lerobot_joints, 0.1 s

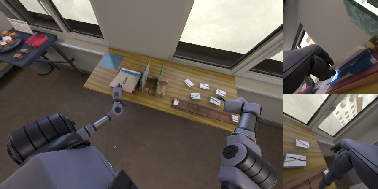R joints 70 3 8 137 33 -136, 806 -288 150, 24 -27 -93, 88 -34 32, 96, tips 15 -12 123, 26 105 124, 5 106 125, -16 106 122, -40 102 103. L joints -27 15 95 -93 -51 112, 369 446 87, 49 61 -62, -49 -39 -78, 7, tips 14 -34 124, 21 -55 123, 5 -56 121, -12 -43 56, -28 -40 51. Torso joints 526. Base. Camera 204 42 797, 31 29 -91, 68 -73 0
{"right_j1.pos": 69.7, "right_j2.pos": 3.2, "right_j3.pos": 8.2, "right_j4.pos": 136.8, "right_j5.pos": 32.6, "right_j6.pos": -135.7, "right_grip.pos": 100, "right_thumb_x.pos": 15.0, "right_thumb_y.pos": -12.1, "right_thumb_z.pos": 123.1, "right_index_x.pos": 25.9, "right_index_y.pos": 105.4, "right_index_z.pos": 124.4, "right_middle_x.pos": 5.0, "right_middle_y.pos": 106.3, "right_middle_z.pos": 125.3, "right_ring_x.pos": -16.1, "right_ring_y.pos": 106.2, "right_ring_z.pos": 121.7, "right_little_x.pos": -39.7, "right_little_y.pos": 102.0, "right_little_z.pos": 103.2, "left_j1.pos": -27.3, "left_j2.pos": 15.4, "left_j3.pos": 94.7, "left_j4.pos": -92.7, "left_j5.pos": -50.9, "left_j6.pos": 112.4, "left_grip.pos": 7, "left_thumb_x.pos": 14.4, "left_thumb_y.pos": -33.6, "left_thumb_z.pos": 123.9, "left_index_x.pos": 21.2, "left_index_y.pos": -55.0, "left_index_z.pos": 123.4, "left_middle_x.pos": 5.0, "left_middle_y.pos": -56.4, "left_middle_z.pos": 121.4, "left_ring_x.pos": -11.8, "left_ring_y.pos": -43.3, "left_ring_z.pos": 55.9, "left_little_x.pos": -27.8, "left_little_y.pos": -40.2, "left_little_z.pos": 51.2, "t1.pos": 525.9, "forward.pos": 0.0, "left.pos": 0.0, "turn_left.pos": 0.0}

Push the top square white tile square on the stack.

{"right_j1.pos": 69.9, "right_j2.pos": 3.2, "right_j3.pos": 7.9, "right_j4.pos": 136.7, "right_j5.pos": 32.5, "right_j6.pos": -135.5, "right_grip.pos": 100, "right_thumb_x.pos": 15.0, "right_thumb_y.pos": -12.0, "right_thumb_z.pos": 123.1, "right_index_x.pos": 25.9, "right_index_y.pos": 105.4, "right_index_z.pos": 124.4, "right_middle_x.pos": 5.0, "right_middle_y.pos": 106.3, "right_middle_z.pos": 125.3, "right_ring_x.pos": -16.1, "right_ring_y.pos": 106.2, "right_ring_z.pos": 121.8, "right_little_x.pos": -39.7, "right_little_y.pos": 102.0, "right_little_z.pos": 103.2, "left_j1.pos": -27.0, "left_j2.pos": 14.3, "left_j3.pos": 91.3, "left_j4.pos": -94.3, "left_j5.pos": -50.6, "left_j6.pos": 117.3, "left_grip.pos": 1, "left_thumb_x.pos": 19.4, "left_thumb_y.pos": -67.8, "left_thumb_z.pos": 107.2, "left_index_x.pos": 20.2, "left_index_y.pos": -43.0, "left_index_z.pos": 118.0, "left_middle_x.pos": 5.0, "left_middle_y.pos": -44.8, "left_middle_z.pos": 116.9, "left_ring_x.pos": -11.7, "left_ring_y.pos": -43.4, "left_ring_z.pos": 55.9, "left_little_x.pos": -27.5, "left_little_y.pos": -40.3, "left_little_z.pos": 51.1, "t1.pos": 525.9, "forward.pos": -0.1, "left.pos": -0.1, "turn_left.pos": 0.0}
